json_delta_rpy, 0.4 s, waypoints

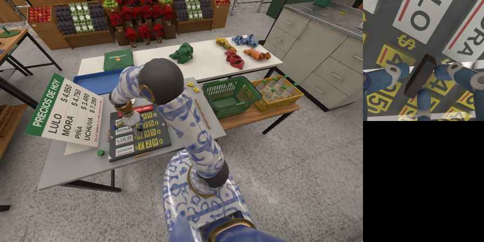R 423 270 49, -1 0 -100, 100 -1 -1, 34, tips 0 -28 147, 20 12 145, -20 12 145. Base. Camera 7 130 669, 52 -17 -84, -30 -95 0

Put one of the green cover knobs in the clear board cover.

{"arm": {"position": {"x": 0.1, "y": 0.1, "z": 6.0}, "grip": 0.26, "thumb": {"thumb_x": 0.0, "thumb_y": 1.0, "thumb_z": -0.4}, "index": {"index_x": 2.7, "index_y": 1.2, "index_z": 1.3}, "middle": {"middle_x": -3.1, "middle_y": 1.2, "middle_z": 1.3}}, "base": {"forward": 0.0, "left": -0.2, "turn_left": 0.0}}
